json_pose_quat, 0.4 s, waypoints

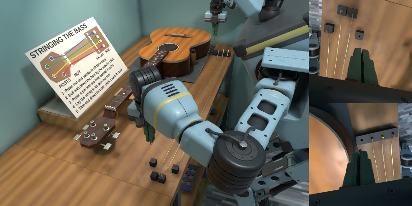R 402 -469 127, -1 -5 -100, -100 -1 1, 3. L 399 432 123, 2 1 -100, 100 1 2, 2. Base. Camera 114 939 676, 37 -72 -59, -91 -40 -8
{"right": {"position": [0.402, -0.469, 0.127], "rotation": [0.020, 0.709, -0.704, 0.015], "gripper": 0.003}, "left": {"position": [0.399, 0.432, 0.123], "rotation": [0.001, 0.705, 0.709, 0.009], "gripper": 0.002}, "base": [0.000, 0.000, 0.000]}

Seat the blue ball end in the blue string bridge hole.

{"right": {"position": [0.455, -0.465, 0.190], "rotation": [0.017, 0.709, -0.705, 0.013], "gripper": 0.000}, "left": {"position": [0.446, 0.440, 0.189], "rotation": [-0.001, 0.708, 0.706, 0.004], "gripper": 0.000}}
